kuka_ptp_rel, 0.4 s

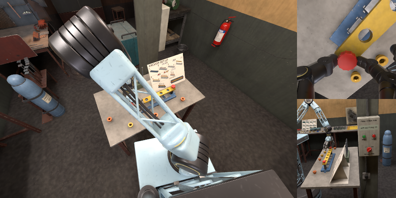R joints -55 40 -36 124 47 32 109, 539 222 132, -1 0 -100, -58 -81 0, 30, tips 0 -27 175, 30 94 176, 0 27 177, -30 94 176. Torso joints 608. Camera 11 189 929, 57 -12 -82, -20 -98 0

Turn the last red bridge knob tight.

PTP_REL {A1 1.01, A2 -0.53, A3 1.24, A4 0.02, A5 -1.81, A6 -0.69, A7 -4.66}
GRIP(32.8)
SET_thumb({thumb_x 0.0, thumb_y -26.0, thumb_z 10.5})
SET_middle({middle_x 0.0, middle_y 40.4, middle_z 18.8})
